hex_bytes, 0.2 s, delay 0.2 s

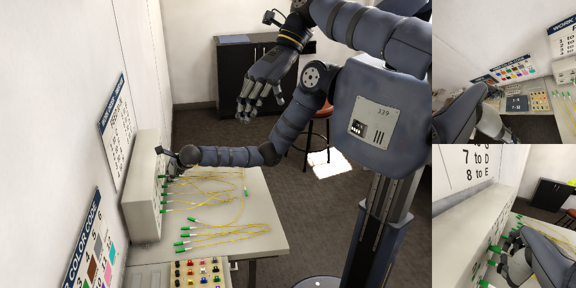R -223 764 983, -44 90 -4, -9 0 100, 0, tips 18 37 105, 20 52 107, 6 44 72, -10 40 64, -21 39 57. L 88 316 657, 0 100 0, 84 0 54, 96, tips 15 12 123, 21 -106 124, 4 -106 125, -13 -107 122, -28 -104 102. Base. Camera 1787, -2 53 85, 100 5 0

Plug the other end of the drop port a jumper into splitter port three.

82C7FE811800800800FFF8008008007FA7F48088018007EC8018007EC800800800800800800800800800000800800800800800800800800800800800800800800800800800800
